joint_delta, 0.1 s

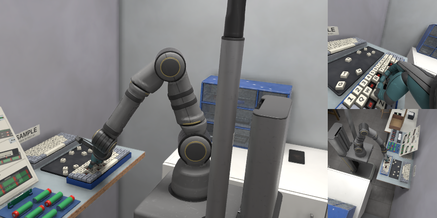R joints -21 12 2 137 106 -46 2, 429 16 37, 51 6 -86, 6 -100 -3, 0, tips 15 30 90, 16 44 92, 6 37 62. Torso joints 573. Base. Camera -237 980 635, 36 -88 -31, -92 -39 4

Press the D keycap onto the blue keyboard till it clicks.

R502507499497499504498501t500504500i500498499m500500499 B500500500
